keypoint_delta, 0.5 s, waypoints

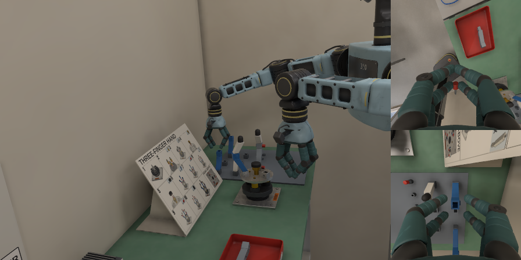R 47 530 1480, -1 100 -4, -94 1 35, 28, tips 19 -22 131, 19 22 131, -19 23 131, -19 -23 131. L 218 383 822, 0 100 0, -74 0 67, 0, tips 19 3 130, 19 -7 131, -19 -11 131, -19 11 131. Base. Camera 674, -3 29 96, 100 10 0

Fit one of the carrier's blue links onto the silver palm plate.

R504522509496500504505500501t500500500i500500500m500500500r500500500 L500500500497500502503500496t500489494i500518490m500520490r500481490 B500500500
